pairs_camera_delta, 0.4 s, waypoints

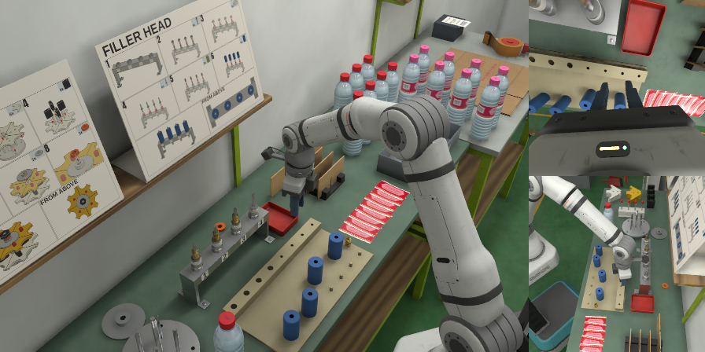R 86 81 1390, 1 78 62, 38 -58 72, 30. Base. Camera 1084, -1 -78 -63

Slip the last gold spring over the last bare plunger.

position x=+131 y=+55 z=+51 rotation rx=-0.1 ry=-7.3 rz=-6.4
